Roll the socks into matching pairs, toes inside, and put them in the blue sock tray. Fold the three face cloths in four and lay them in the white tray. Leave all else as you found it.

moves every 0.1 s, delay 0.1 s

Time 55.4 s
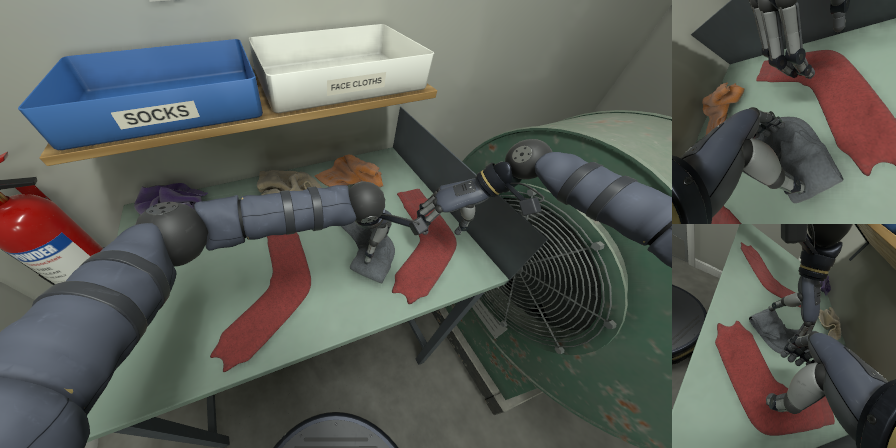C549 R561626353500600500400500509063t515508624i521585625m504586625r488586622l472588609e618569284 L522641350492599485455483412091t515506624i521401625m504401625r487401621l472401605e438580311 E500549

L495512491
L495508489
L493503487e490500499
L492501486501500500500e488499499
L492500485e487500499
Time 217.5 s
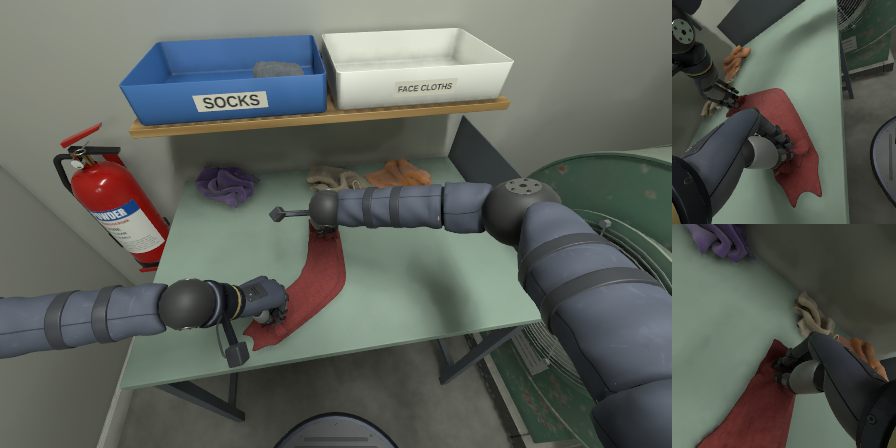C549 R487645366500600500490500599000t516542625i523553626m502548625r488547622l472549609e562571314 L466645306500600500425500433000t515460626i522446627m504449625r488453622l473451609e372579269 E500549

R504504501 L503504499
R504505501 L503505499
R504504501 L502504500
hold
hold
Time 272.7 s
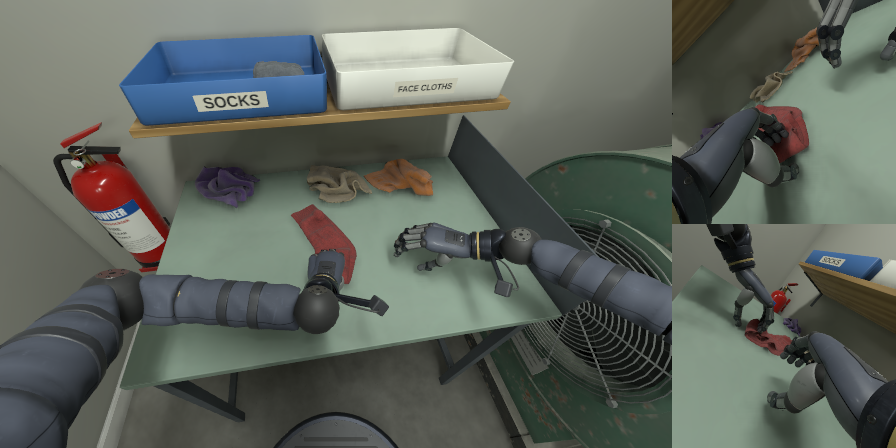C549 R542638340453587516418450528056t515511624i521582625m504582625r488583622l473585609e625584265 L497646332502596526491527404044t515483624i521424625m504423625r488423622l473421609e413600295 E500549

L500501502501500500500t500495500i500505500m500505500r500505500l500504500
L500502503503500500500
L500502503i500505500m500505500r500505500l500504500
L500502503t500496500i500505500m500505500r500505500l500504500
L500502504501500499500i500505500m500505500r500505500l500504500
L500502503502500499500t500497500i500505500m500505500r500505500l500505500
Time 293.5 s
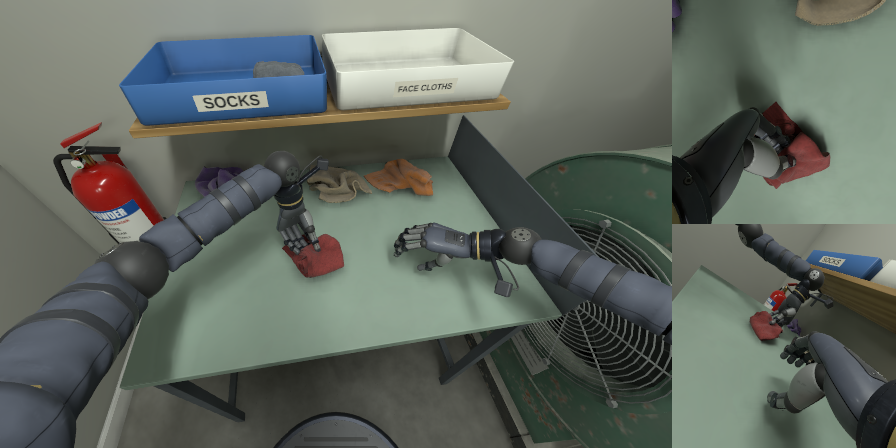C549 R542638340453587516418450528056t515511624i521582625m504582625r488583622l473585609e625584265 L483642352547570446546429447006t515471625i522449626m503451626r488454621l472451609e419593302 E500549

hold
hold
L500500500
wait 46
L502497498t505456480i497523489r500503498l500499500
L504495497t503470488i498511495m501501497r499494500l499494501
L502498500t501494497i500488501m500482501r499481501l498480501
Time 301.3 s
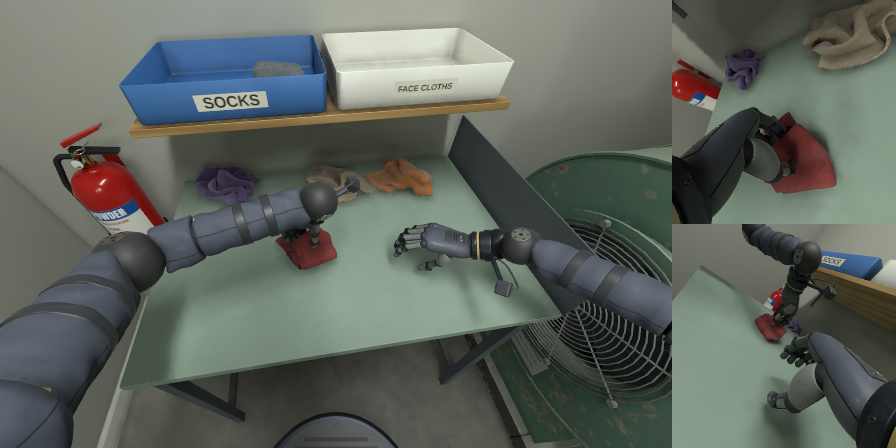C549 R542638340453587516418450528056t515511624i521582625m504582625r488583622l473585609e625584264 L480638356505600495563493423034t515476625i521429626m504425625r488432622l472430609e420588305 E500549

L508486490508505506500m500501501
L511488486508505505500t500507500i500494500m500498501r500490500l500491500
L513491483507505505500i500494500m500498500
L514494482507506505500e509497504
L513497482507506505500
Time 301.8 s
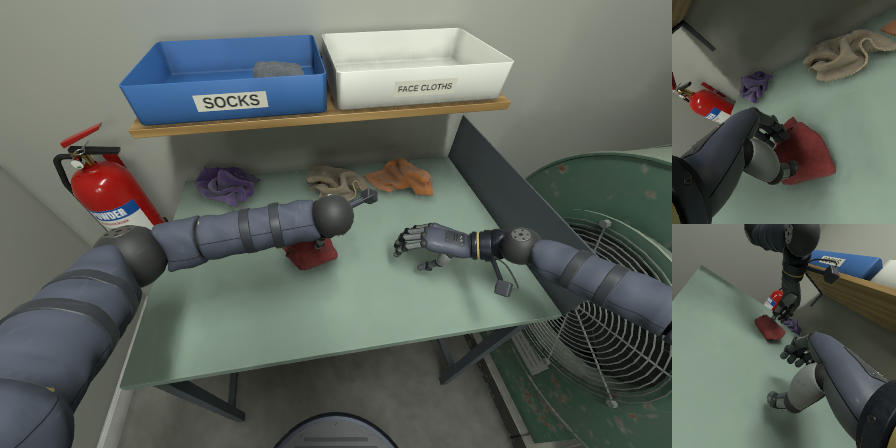C549 R542638340453587516418450528056t515511624i521582625m504582625r488583622l473585609e625584265 L485632350496600507556508417042t515481625i521424626m504424625r488424622l472423609e423586307 E500549

L512500482506506505500
L511503482506506504500
L509505484506506503500
L506505487505505502500
L504503492503503502500
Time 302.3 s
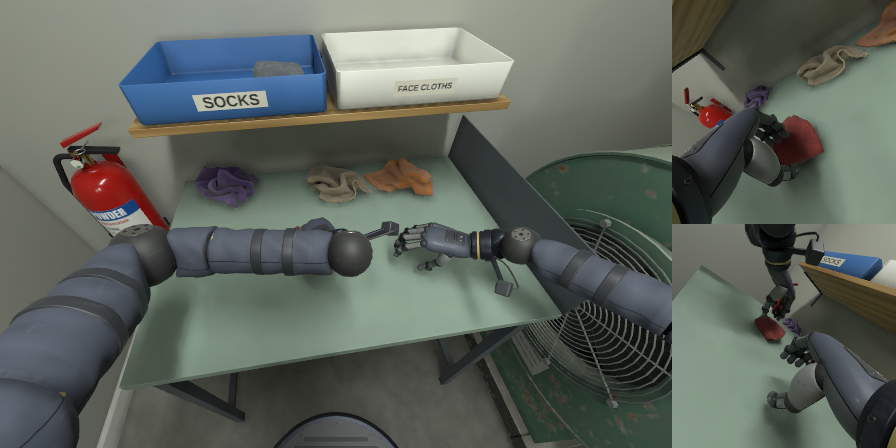C549 R542638340453587516418450528056t515511624i521582625m504582625r488583622l473585609e625584265 L490633341490597521545523414044t515483625i521424626m504424625r488423622l472422609e426588307 E500549

hold
hold
hold
hold
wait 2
L497503502501501500500
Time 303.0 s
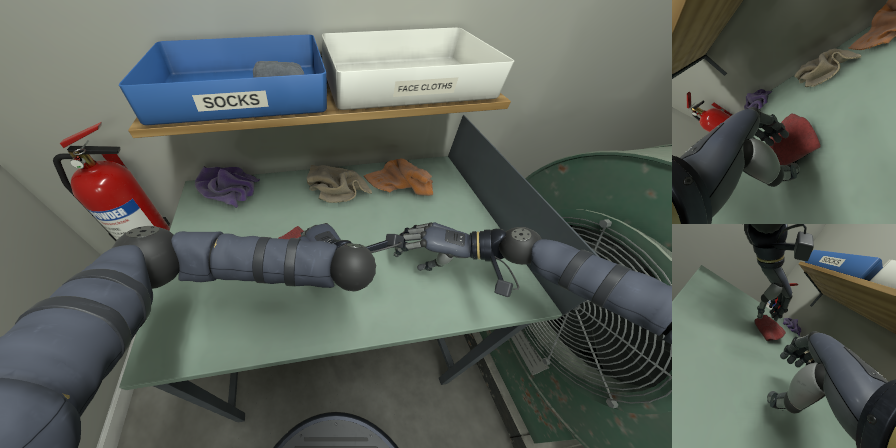C549 R542638340453587516418450528056t515511624i521582625m504582625r488583622l473585609e625584265 L491633341489597522544524413044t515483625i521424626m504424625r488423622l472422609e427588307 E500549

L495506504502501501500
L493509505504501502500
L492510506505502502500
L493512505505502502500
L496513503504502502500e499501499
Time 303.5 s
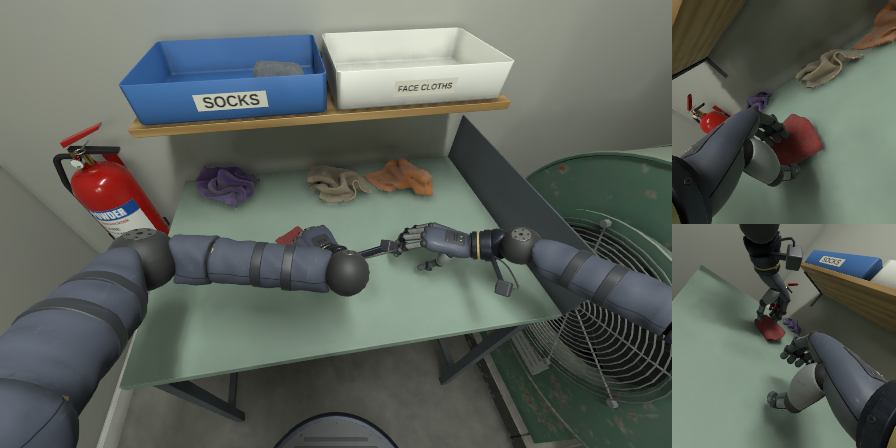C549 R542638340453587516418450528056t515511624i521582625m504582625r488583622l473585609e625584264 L488637343487595528541531414044t515483625i521424626m504424625r488423622l472422609e424589306 E500549

L498514502503501502500
L499514502
L500513500501500500500
L500509500
hold
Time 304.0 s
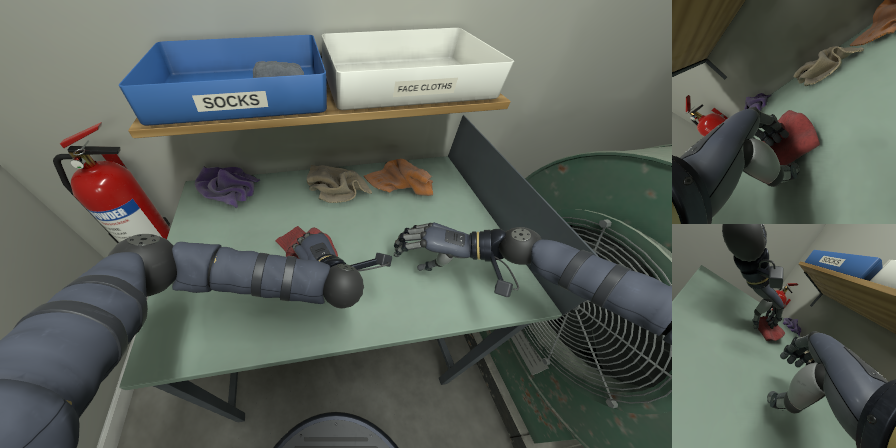C549 R542638340453587516418450528056t515511624i521582625m504582625r488583622l473585609e625584264 L487645344485594532539535415044t515483625i521424626m504424625r488423622l472422609e425592305 E500549

L500501500
hold
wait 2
L499502501502500501500t500495500i500506500m500505500r500505500l501505500
L499503503504500502500
L498503503504500502500t500495500i500506500r500505500l500505500
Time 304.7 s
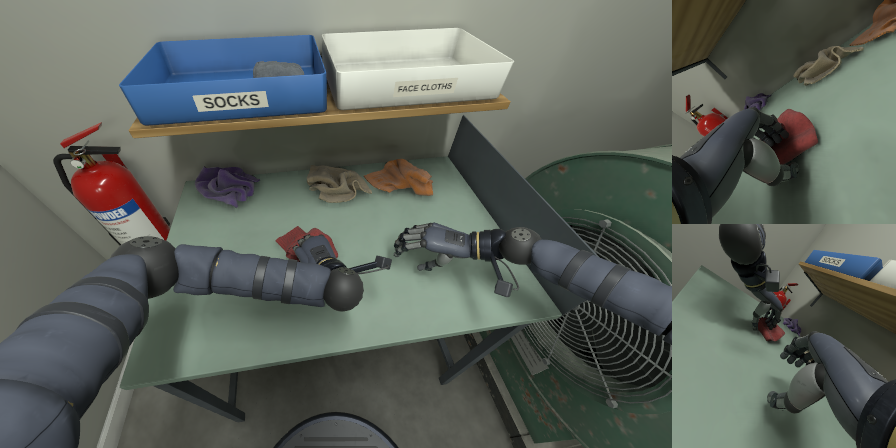C549 R542638340453587516418450528056t515511624i521582625m504582625r488583622l473585609e624584265 L487645345484592535538538416035t515478624i521429626m504428625r488427622l473426609e425592305 E500549

L498503503503500501500t500496500i500506500m500505500r500506500l500505500
L498503503503500502500t500496500i500506500r500506500l500505500
L498503503504500502500i500506500m500504500r500506500l500505500
L499503502507500503500t499497500i500506499m500504500r500506500l500505500
L499502502509499504500t500497500i500506499m500504500r500506500l500505500
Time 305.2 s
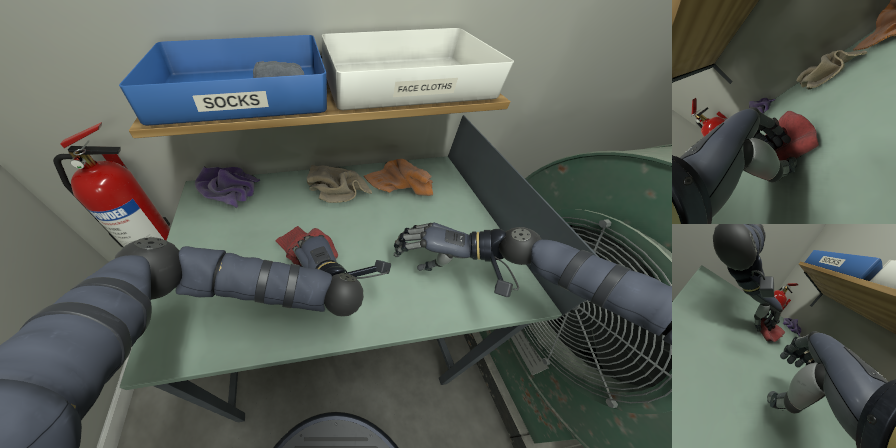C549 R542638340453587516418450528056t515511624i521582625m504582625r488583622l473585609e625584265 L486646346482589542537545419022t515472624i521436626m504433625r488434622l472432609e426593305 E500549

L499502502507499504500i500505500m500504501r500506500l500505500
L499501503505500503500t500497500i500504500m500504500r500506499l500505500
L499500502i500504500m500505500r500506499l500505500e502497502
L498499502t500497500i500505500m500505500r500506500l500505500
L498499503t500497500i500505500m500505500r500505500l500505500
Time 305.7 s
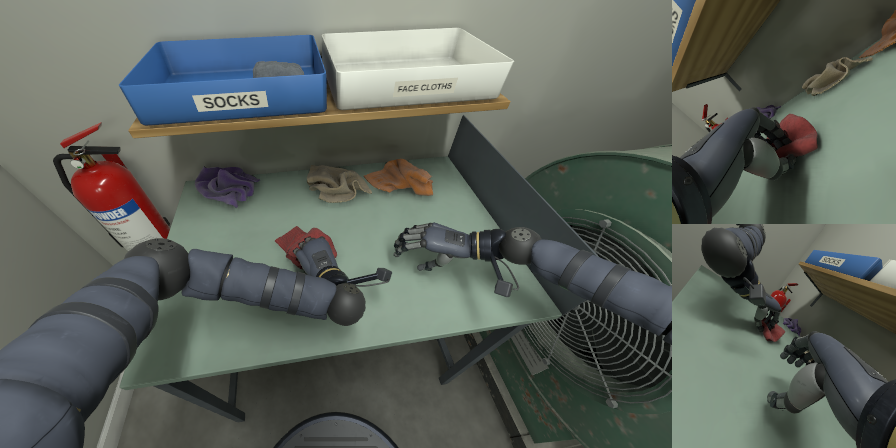C549 R542638340453587516418450528056t515511624i521582625m504582625r488583622l473585609e625584265 L485645348478585548535553423012t515468624i521443626m504441625r488443622l472441609e429593305 E500549

L498499503t500496500i500505500m500505500r500505500l500505500
L499499502t500496500i500506500m500505500r500506500l500505500
Lt500495500i500506499m500505500r500505500l500505500
Lt500494500i500508498m500506500r500506500l500506500
Lt500493500m500506500
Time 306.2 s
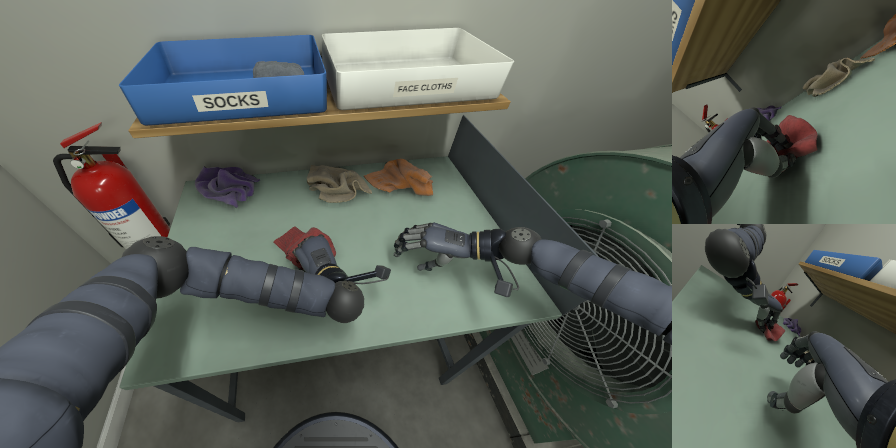C549 R542638340453587516418450528056t515511624i521582625m504582625r488583622l473585609e625584265 L485645348478585548535553423005t515467625i522448626m504447626r487451622l472449609e428592305 E500549

Lt500497499i500503499m500507499
Lt501488497i499506498m500504498
Lt502473490i498515494m501508495
Lt504460481i497522490m501511493
Lt505458478i497524488m502513493
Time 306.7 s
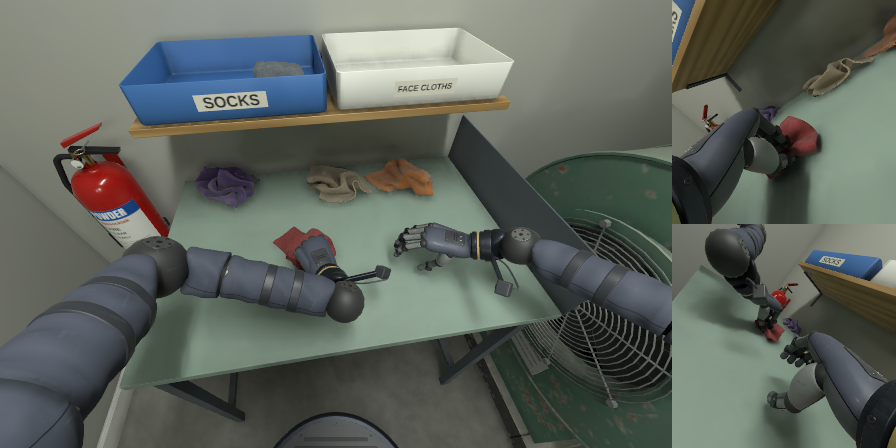C549 R542638340453587516418450528056t515511624i521582625m504582625r488583622l473585609e625584265 L485645348478585548535553423002t515465625i522448626m503448626r487452622l472451609e428592305 E500549

hold
hold
hold
hold
L500500501
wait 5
L503498496498500499500
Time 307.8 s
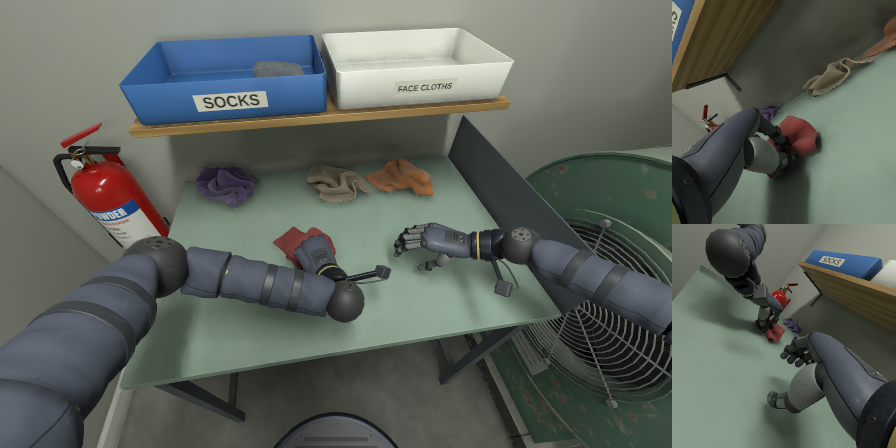C549 R542638340453587516418450528056t515511624i521582625m504582625r488583622l473585609e625584265 L485645348478585548535553423001t516464625i521448626m509449626r487452622l472451609e428592305 E500549

L507497490496500498500
L512496484495500497500
L515497479494500497500
L517497476494500498500e512504499
L518499475494500498500e518490507
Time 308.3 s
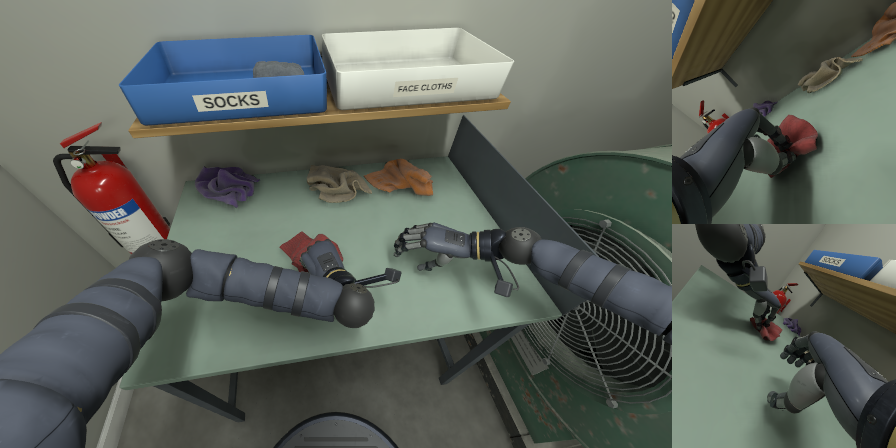C549 R542639340453587516418450528056t515511624i521582625m504582625r488583622l473585609e625584265 L493644338482590539538543418001t516465625i521448626m509449626r487452622l472451609e432594304 E500549

L515499480495500497500e516485510
L509497487494500497500e508488507
L503494494490499496500e496493503
L499491501486498494500e488493502
L496489504484497493500e483494501
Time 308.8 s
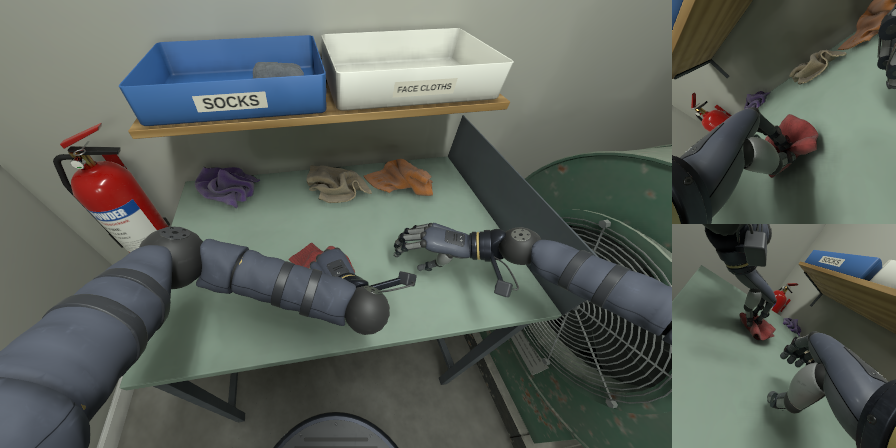C549 R542639340453587516418450528056t515511624i521582625m504582625r488583622l473585609e624584265 L496642333488596525541528413001t516465625i521448626m509449626r487452622l472451609e434589308 E500549

L496488506485497492500e482493501
L496489506485497492500
L495491507485497492500
L493492508486497492500
L492493508486497492500
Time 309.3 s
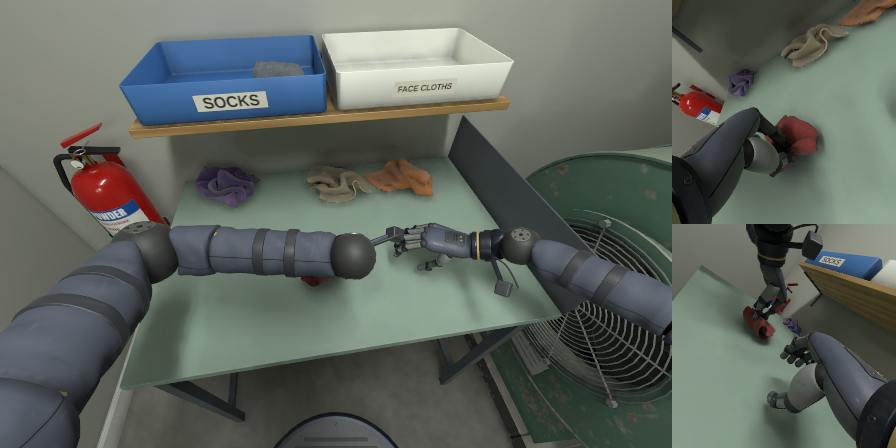C549 R542638340453587516418450528056t515511624i521582625m504582625r488583622l473585609e624584265 L494636335502600498548497412001t516465625i521449626m509449626r487452622l472451609e425586307 E500549

L492494509485496492500m496512494
L492495509485496492500
L492496510486497491500
L492497509487497491500
L491497509487496491500
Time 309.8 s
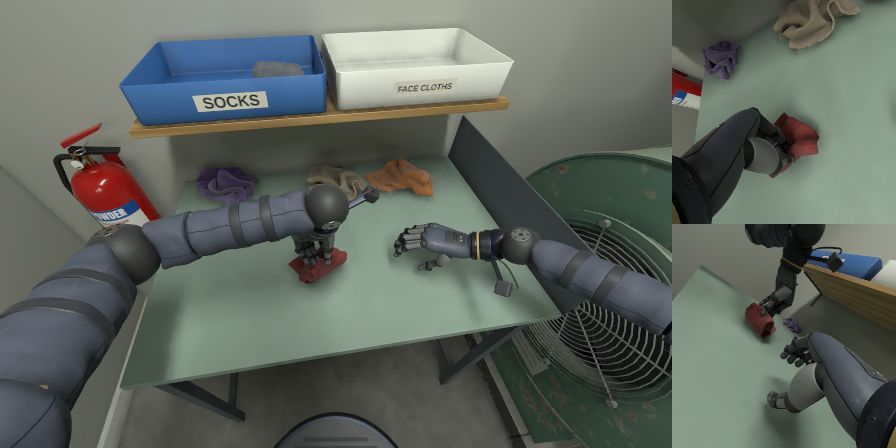C549 R542638340453587516418450528056t515511624i521582625m504582625r488583622l473585609e624584264 L490634339518594472551467420001t515465625i521449626m501450626r487452622l472451609e418586305 E500549

L491498509486496491500e490499497
L490499510486497490500e491498498
L490499510487497491500
L492500508490497493500
L495501505493498495500
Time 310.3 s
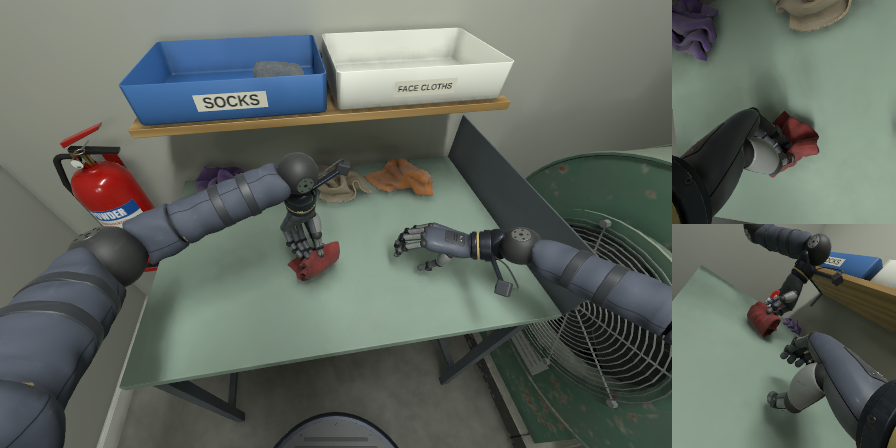C549 R542638340453587516418450528056t515511624i521582625m504582625r488583622l473585609e625584264 L486633343535581453548442434001t515465625i521449626m501450626r488453622l472451609e414586304 E500549

L497500502496499497500
Lt506458478
L500500500
hold
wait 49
L498501502498499499500
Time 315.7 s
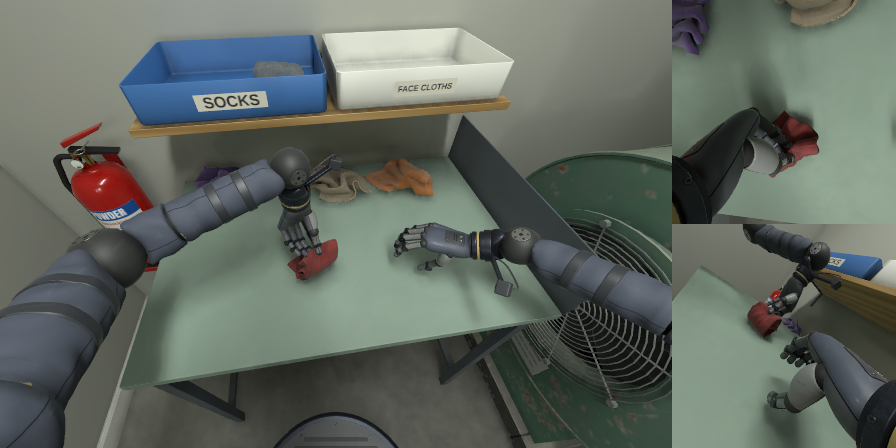C549 R542638340453587516418450528056t515511624i521582625m504582625r488583622l473585609e625584264 L486633344537579451547438437001t514465625i521449626m502450626r488453622l472451609e414586304 E500549

L495503505496498497500
L493505507493496495500
L491507508492495494500
L491509508494496495500
L491509508496496497500
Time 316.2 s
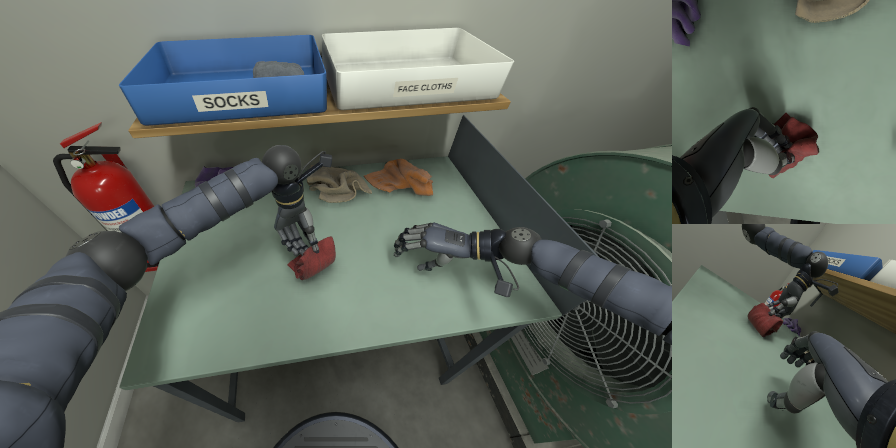C549 R542638340453587516418450528056t515511624i521582625m504582625r488583622l473585609e625584264 L483635347546570445545429447001t514465625i521449626m502450626r488453622l472451609e414588303 E500549

L492509507498496498500
L493510506499496499500
L494510505501497501500
L495510504503497502500
L497508503503498503500
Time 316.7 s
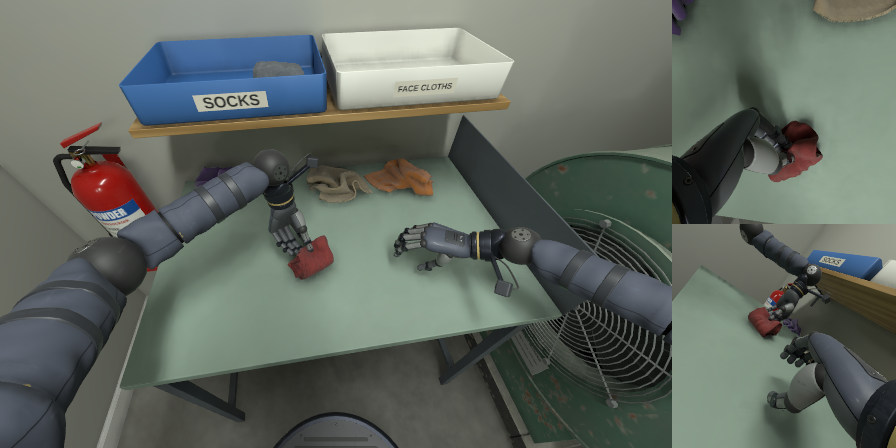C549 R542638340453587516418450528056t515511624i521582625m504582625r488583622l473585609e625584264 L479640350550570448548428450001t514465625i521449626m502450626r488453622l472451609e413589302 E500549

L498506502502499503500
L499503501501499501500
hold
hold
hold
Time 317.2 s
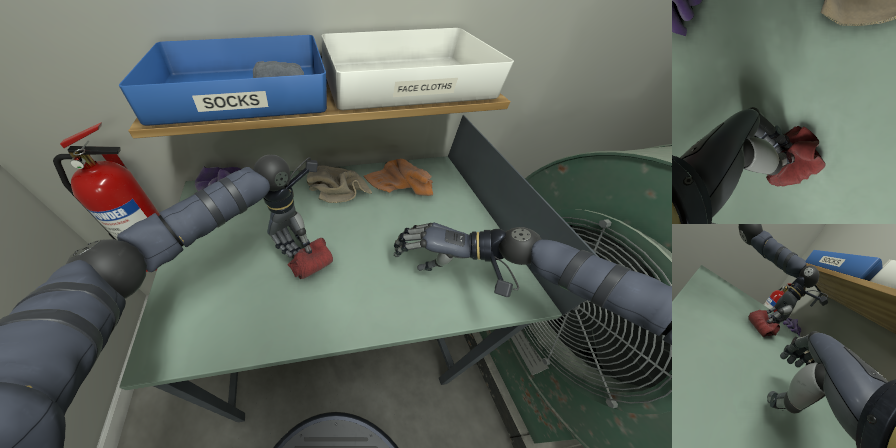C549 R542638340453587516418450528056t515511624i521582625m504582625r488583622l473585609e625584265 L478642351549572450550430449001t514465625i521449626m502450626r488453622l472451609e413590302 E500549

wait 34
L501500499
L501499499501500501500t505465484i498517493m503506496r499496500l499496501
L500498500506500506500t502488495i500498499m502493499r498485501l497486502
L499497501511500511500t500512500i499480500m500477501r500474500l499477501
L499498501513500513500t500520500i500476500m501481500r500480500l501476499
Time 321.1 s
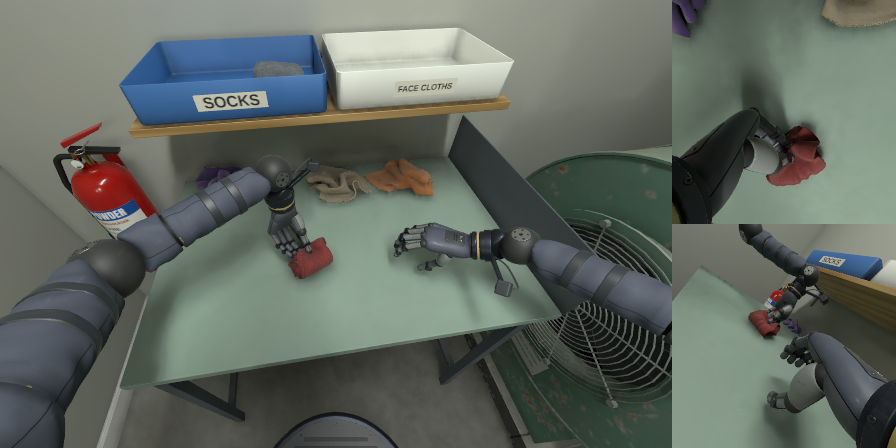C549 R542638340453587516418450528056t515511624i521582625m504582625r488583622l473585609e625584264 L478642351543579457556439444007t515464624i522443626m503441626r486439623l470438611e412589302 E500549

L498499501513500513500t500523500i498477498m501484499r502490499l502485498
L498499502513500513500t501518498i499489499m501491499r501492499l502492499
L499499502513500513500t500507498i499497499l501496499
L499500501514500513500t500499500m500498500
L499501501513500513500t500495501e507495505
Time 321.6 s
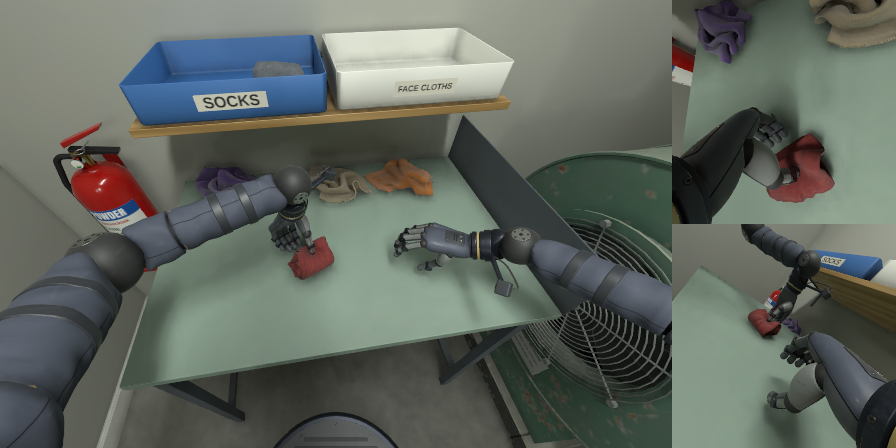C549 R542638340453587516418450528056t515511624i521582625m504582625r488583622l473585609e625584265 L477642353524594476566466433050t515488623i520423625m504424625r488424621l472422609e414587303 E500549

L499500501510500510500t500495501
L499499502508500507500t500496501
L498501501505500505500t500497500
L498501501503500503500
L498501502502500502500t501498500
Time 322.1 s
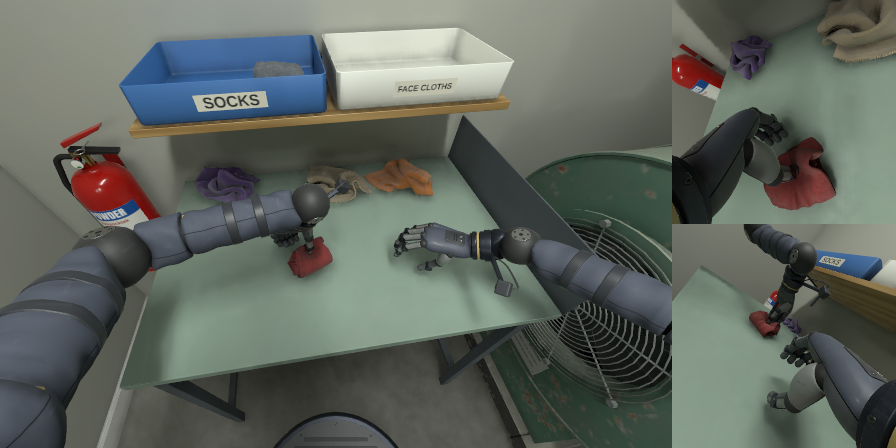C549 R542638340453587516418450528056t515511624i521582625m504582625r488583622l473585609e625584265 L475642354509599491570487429044t515482625i521423625m504424625r488423621l472421609e416586305 E500549

L498501502502500502500
L498500502502500502500
hold
hold
L499501500500500501500
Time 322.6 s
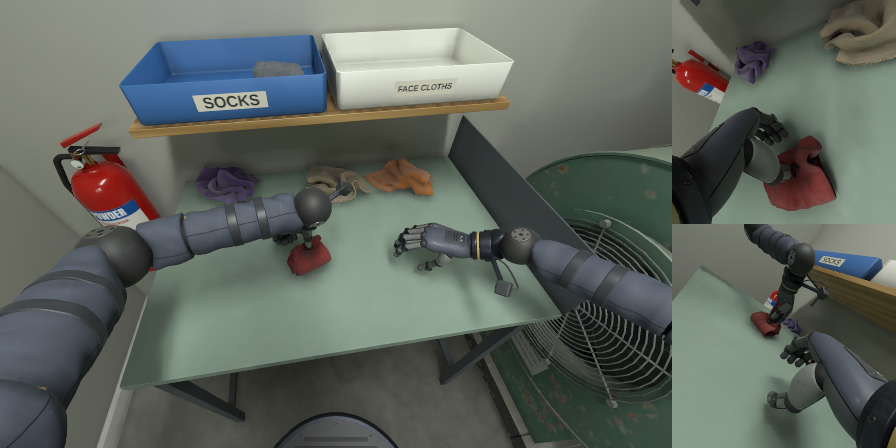C549 R542638340453587516418450528056t515511624i521582625m504582625r488583622l473585609e625584265 L475642355507600494570491429044t515482625i521423625m504424625r488423621l472421609e416586305 E500549

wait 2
Lt500500499
L500500500
L500497500
L500492500501501501500
L501487499502502502500
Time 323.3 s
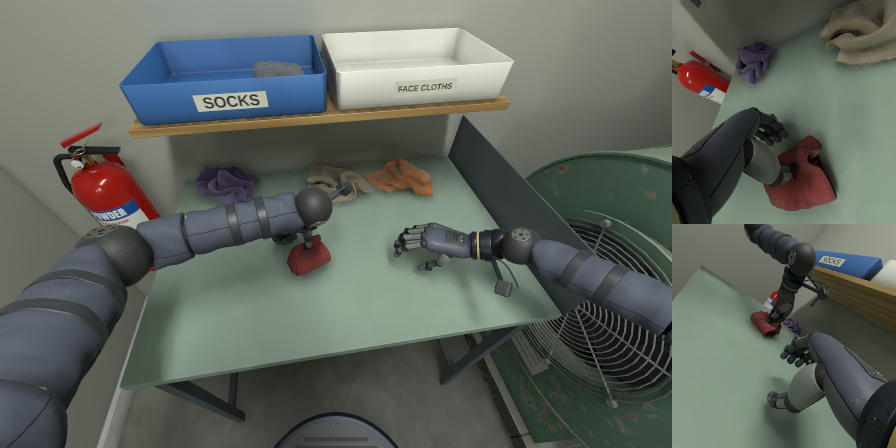C549 R542638340453587516418450528056t515511624i521582625m504582625r488583622l473585609e625584264 L474641355505600494570492429044t515482624i521423625m504424625r488423621l472421609e416585305 E500549

L502484497503503502500
L505484494504504503500
L508486492505504504500t500500501
L513488488506503505500
L515490486506503505500
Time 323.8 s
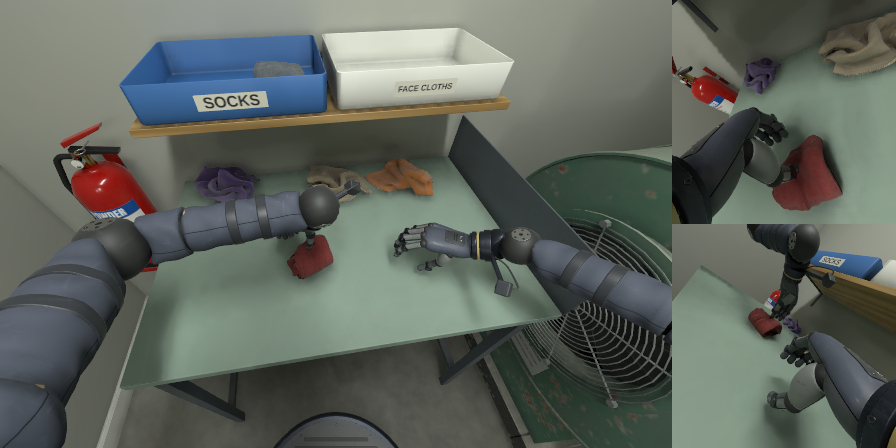C549 R542638340453587516418450528056t515511624i521582625m504582625r488583622l473585609e625584265 L478633352499600502565502424044t515482624i521423625m504424625r488423621l472421609e418583307 E500549

L515493484506504505500e512496505
L513497484506504505500
L512500484506503505500
L511503483506503505500
L509505485505503505500
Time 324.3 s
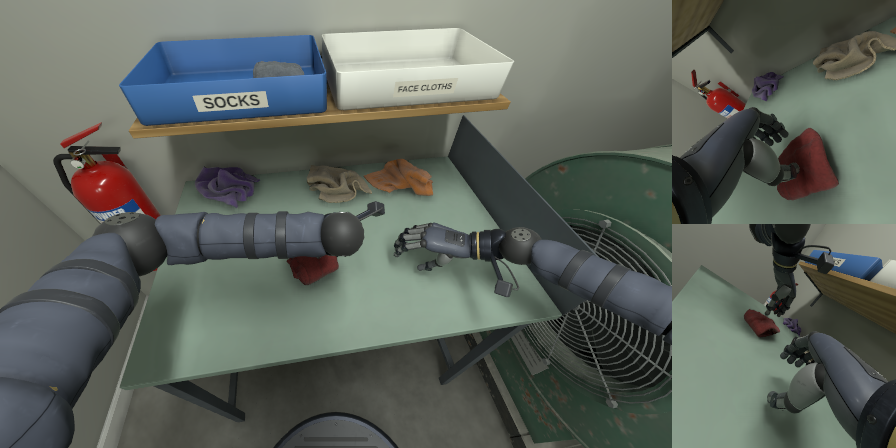C549 R542638340453587516418450528056t515511624i521582625m504582625r488583622l473585609e625584265 L484631344490599514559517421044t515482625i521423625m504424625r488423621l472421609e424583308 E500549

L506505489504502503500e508500502
L503503494503502502500
L501501498501501501500
hold
L500500500
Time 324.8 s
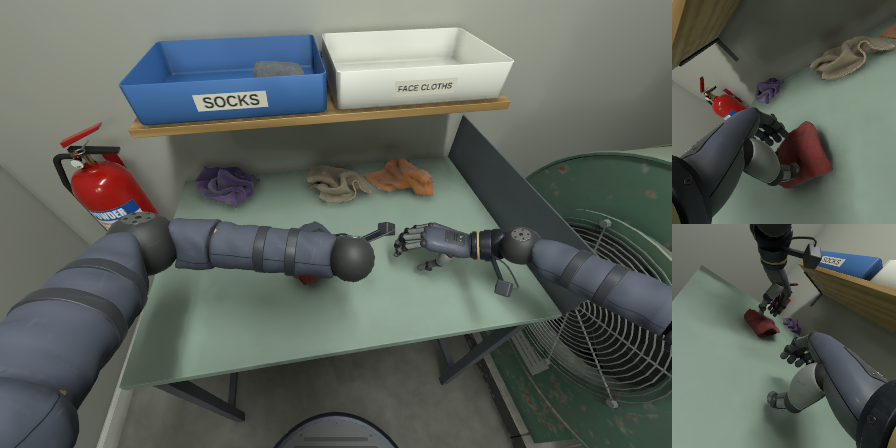C549 R542638340453587516418450528056t515511624i521582625m504582625r488583622l473585609e625584264 L486633341487597518557523421044t515482625i521423625m504424625r488423621l472421609e427583309 E500549

hold
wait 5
L502500495501501500500t500501500i500500501m500499500r500499500l500499500e502495502
L505501491502503501500e505493503
L507503489502505501500e506494503
L507506488503506502500t500501500e506498502
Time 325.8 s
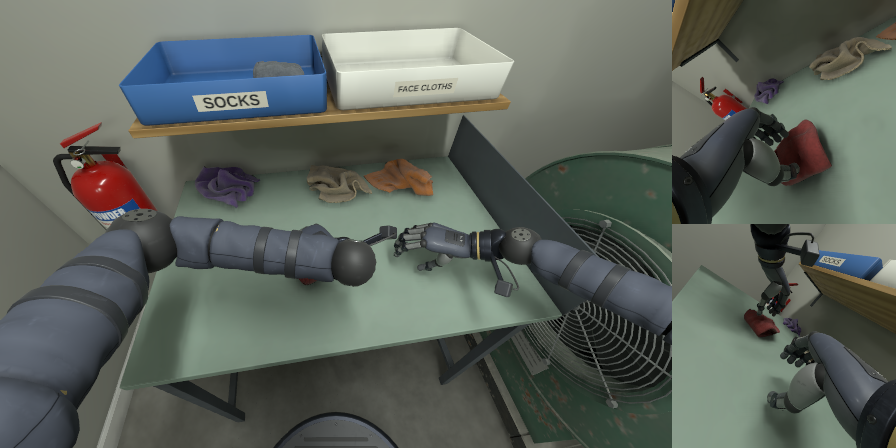C549 R542639340453587516418450528056t515511624i521582625m504582625r488583622l473585609e624584265 L488634338487597521553525419045t515483625i521423626m504423625r488422621l472420609e428581310 E500549

L504508491504505502500e506500501
L501510496504503503500e505502500
L500514499504502503500
L500517499504502503500
L500517499503501502500
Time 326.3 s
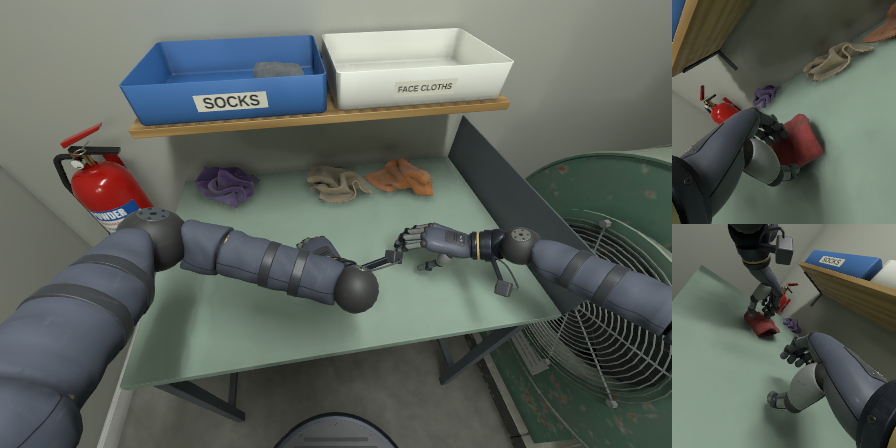C549 R542639340453587516418450528056t515511624i521582625m504582625r488583622l473585609e625584264 L489640336483594529547533418046t515483625i521423626m504423625r488422621l472420609e431583310 E500549

L500515500502500501500
L499511501
L499508500
L500504500
hold
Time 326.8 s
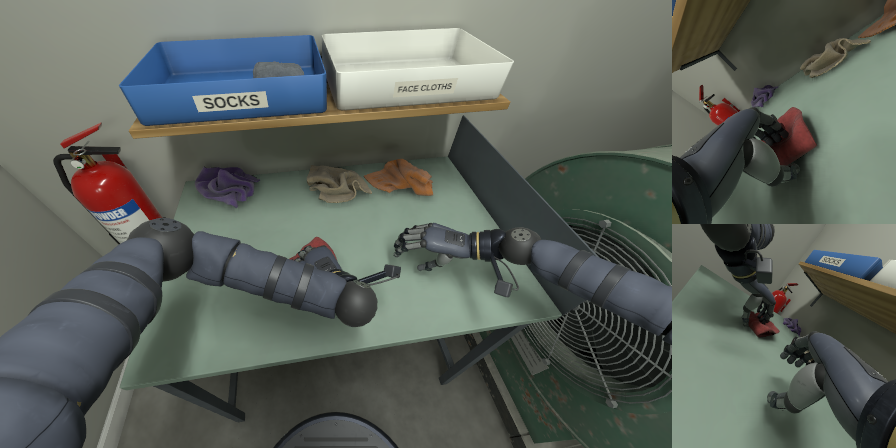C549 R542639340453587516418450528056t515511624i521582625m504582625r488583622l473585609e625584265 L488645336482593531546536419045t515483625i521423626m504423625r488422621l472420609e432586309 E500549

hold
Li501499499
L500501500501500500500t500497500i501505499m500503500r500503500l500505500
L499502502502500501500t500495500i500506500m500505500r500505500l500506500
L498503503503500502500i500504500l500506500
L498503503t500495500i500504500m500505500r500505500l500506500
